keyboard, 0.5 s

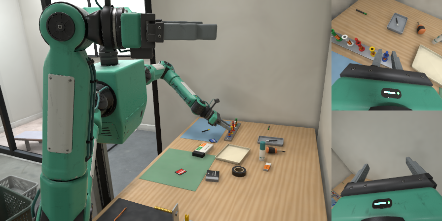R 56 7 433, 100 7 3, 3 5 -100, 110. L 327 570 1384, 80 58 -14, -17 0 -99, 28. Base. Camera 641, -2 31 95, 100 6 0

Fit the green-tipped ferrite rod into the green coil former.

L> a4 r31 w6 i9 e2 l1
